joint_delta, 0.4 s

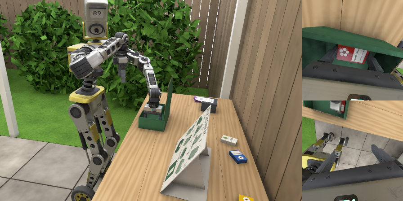R joints 99 61 -68 131 113 -109 44, 297 -221 353, 0 -1 -100, 51 -86 1, 110. L joints 74 -12 -111 49 90 -67 -24, 459 -89 23, 0 0 -100, -100 -4 0, 82. Torso joints 455. Base. Camera 742 -1380 749, -21 90 -39, 97 25 5

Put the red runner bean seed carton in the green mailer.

L496498499495498502498520 B500500500
